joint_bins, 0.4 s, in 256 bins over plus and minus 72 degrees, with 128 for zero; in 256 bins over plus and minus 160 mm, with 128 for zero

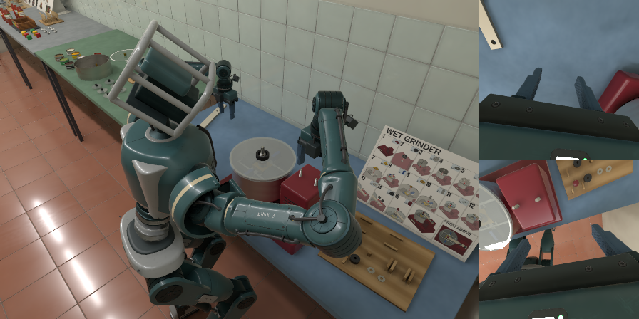R joints 132 59 -101 113 120 -104 46, 359 -251 355, 0 1 -100, 18 -98 -1, 110. L joints 124 77 -124 109 97 -87 44, 398 396 180, 0 0 -100, 25 -97 0, 60. Torso joints 326. Base. Camera -117 -727 952, 34 68 -65, 88 -48 -4

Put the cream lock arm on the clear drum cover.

128 128 128 128 128 128 128 255 118 134 128 103 124 134 111 139 128 128 128 128
